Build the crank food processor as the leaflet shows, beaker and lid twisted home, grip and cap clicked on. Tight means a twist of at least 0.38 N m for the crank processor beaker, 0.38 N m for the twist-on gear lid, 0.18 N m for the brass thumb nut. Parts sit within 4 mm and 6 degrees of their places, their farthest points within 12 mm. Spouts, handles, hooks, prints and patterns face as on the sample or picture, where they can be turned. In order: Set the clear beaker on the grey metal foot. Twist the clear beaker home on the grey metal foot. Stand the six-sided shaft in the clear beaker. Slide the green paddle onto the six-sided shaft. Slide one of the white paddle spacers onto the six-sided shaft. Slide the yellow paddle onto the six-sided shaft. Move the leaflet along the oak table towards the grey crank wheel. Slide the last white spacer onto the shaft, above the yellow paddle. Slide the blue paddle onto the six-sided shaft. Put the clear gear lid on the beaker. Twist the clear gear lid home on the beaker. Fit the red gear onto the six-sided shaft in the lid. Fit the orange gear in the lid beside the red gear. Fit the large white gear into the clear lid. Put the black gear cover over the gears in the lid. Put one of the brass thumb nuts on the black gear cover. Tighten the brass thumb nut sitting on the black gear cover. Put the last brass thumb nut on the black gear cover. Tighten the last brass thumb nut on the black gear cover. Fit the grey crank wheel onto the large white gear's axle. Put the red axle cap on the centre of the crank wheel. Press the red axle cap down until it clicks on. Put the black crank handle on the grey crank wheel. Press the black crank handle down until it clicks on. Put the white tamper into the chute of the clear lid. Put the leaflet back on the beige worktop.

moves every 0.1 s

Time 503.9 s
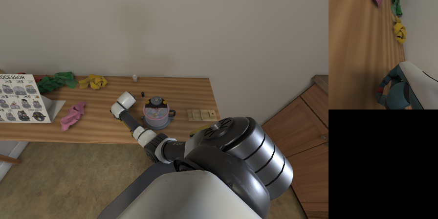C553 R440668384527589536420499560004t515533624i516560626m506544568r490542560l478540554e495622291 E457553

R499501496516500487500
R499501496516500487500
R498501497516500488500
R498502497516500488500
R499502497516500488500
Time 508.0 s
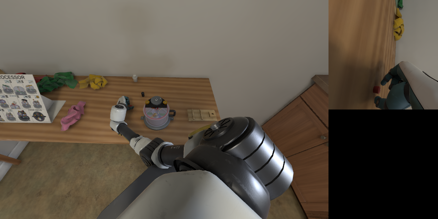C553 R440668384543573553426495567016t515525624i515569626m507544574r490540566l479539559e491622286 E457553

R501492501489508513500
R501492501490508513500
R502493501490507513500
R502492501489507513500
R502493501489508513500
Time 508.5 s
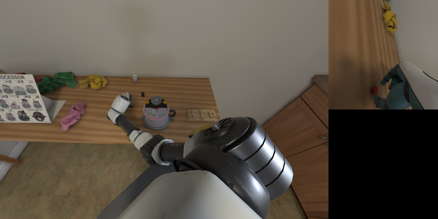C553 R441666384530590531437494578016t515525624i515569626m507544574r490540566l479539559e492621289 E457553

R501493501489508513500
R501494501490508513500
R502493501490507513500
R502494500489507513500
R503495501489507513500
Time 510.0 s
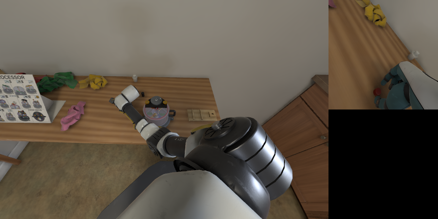C553 R441668384500600500456500590016t515525624i515569626m507544574r490540566l479539559e497620297 E457553

R500512498
R500507498
hold
hold
Rt500505500i500495500
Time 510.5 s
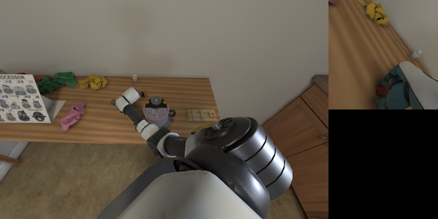C553 R441670385500600500455500589016t515525624i515568626m507544574r490540566l479539559e497621297 E457553

hold
Rt500505500i500494500
Rt500505500i501493500
Rt500504500i501493500
Rt500505500i501492499
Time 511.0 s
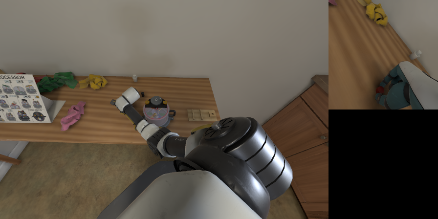C553 R441670385499600501455499589006t515533625i515562627m507544574r490540566l479539559e497621297 E457553

Rt500501500
Rt500505498i501492497m500500499
Rt501508497i502490497m500500497r500500497l500500497
hold
Rt501509498i501492498m500500497r500500497
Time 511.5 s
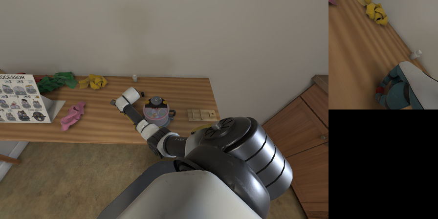C553 R441670385500600500455499589004t515533624i516560626m507544572r490540563l479539557e497621297 E457553

Rt501508498m500500497r500500497l501501498
Rm500500497r500500497l501501498
hold
R502493498t501507498m500500497r500501498l500500498
R505479497500501499500i501493498m500500497l500501498
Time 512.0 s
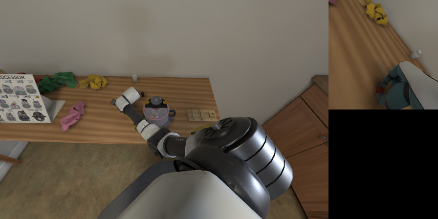C553 R441670384500600500455500589004t515533624i516559626m507544568r491540560l479540554e497621297 E457553

R513465495500502500500t501506498
R523458492500504500500i501494498r499501499
R531458490500506500500
R534459489500507500500t501506499l500500501
R536460489500506500500
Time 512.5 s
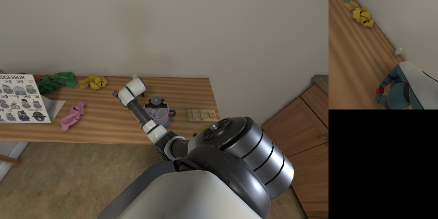C553 R455649381499600501463499593005t515532624i516559626m507544566r490541559l479541553e505625294 E457553

R537460489500506500500
R538462489500507499500
R539464488500507499500
R541468487499507500500
R545474486500508500500
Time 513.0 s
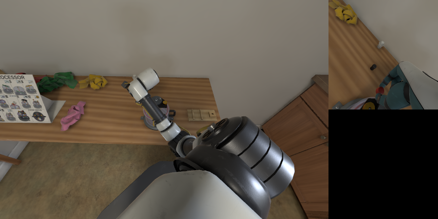C553 R475632375499600501475499597005t515532625i516559626m507544566r490541559l479541554e518627297 E457553

R543484487500508500500
R535495489500506499500i501495499m500500501r500500501
R522500492499504499500
R509500496
R501498498500501500500
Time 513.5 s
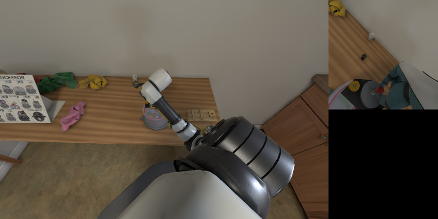C553 R487630372500600501482499598004t515533625i516560626m507544567r490541560l479541554e535627298 E457553

hold
hold
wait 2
R499499500
R499499501
R499499500
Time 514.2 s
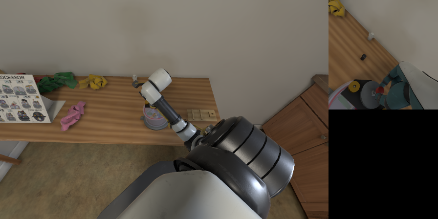C553 R487630372500600501483499599004t515533625i516560626m507544567r490541560l479541554e535627298 E457553

hold
hold
R499499498
R498500497
R497502496
R497502496
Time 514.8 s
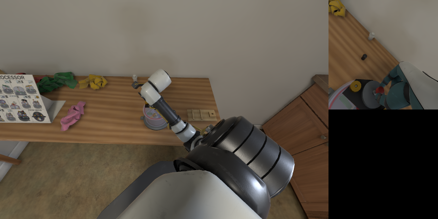C553 R487631371500600501483499599004t515533625i516560626m507544567r490541560l479541554e535628297 E457553

R499503498
R500503500
R501503501
R501501501
R501501500
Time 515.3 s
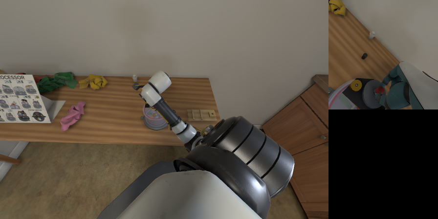C553 R487633372500600501483499599004t515533625i516560626m507544567r490541560l479541554e535628296 E457553

R500501500
R499501500
R499501499
R499502498
R499504498
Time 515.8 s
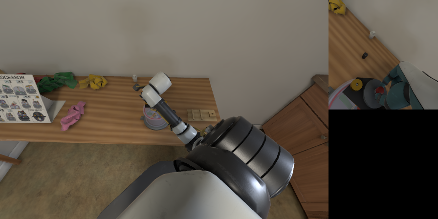C553 R487635372500600501483499599004t515533625i516560626m507544567r490541560l479541554e536628295 E457553

R499503499
Rt502506498
hold
hold
hold
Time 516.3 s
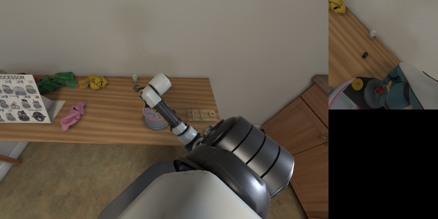C553 R487636372500600501483499599004t516533624i516560626m507544567r490541560l479541554e536628295 E457553

hold
hold
R498498499
hold
hold
hold
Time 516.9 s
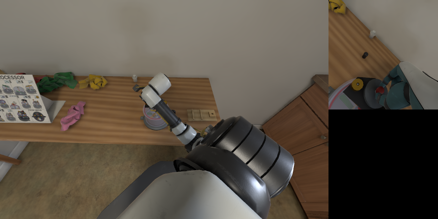C553 R487635372500600501483499599004t516533624i516560626m507544567r490541560l479541554e536628295 E457553

R499498499t500503499i500497499
R499497499t500499500i500499500
Rt500498500i500502500
R499496499t501496500i500504500
R499492499t500494500i499508499m500500502r500500502l500499501
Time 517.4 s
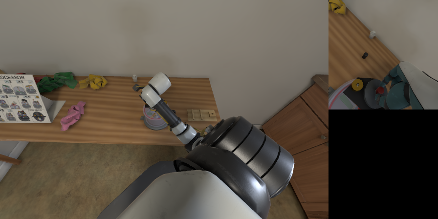C553 R487635372500600501483499599009t516530624i516563626m507544567r490541560l479541554e536628295 E457553

R500487499t499496500i499506499m500499503
R500484499t499499500i499503499m500499505r500501503l500500502
R500483498r500500502l500500502
R499488498i500499500r500500502
R499495499499500500500m499500502r500500502l500500502
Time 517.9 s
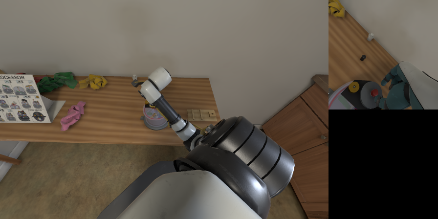C553 R487628371500600501483499599013t515527624i515567625m507543572r490541563l478540557e535627298 E457553

Rr500500502
R499499499
Rm500501501r500499501l501500501
Rt500504500i500496500r500499501l501499502
R499499499r500499501
R499500499t500504500i500495500
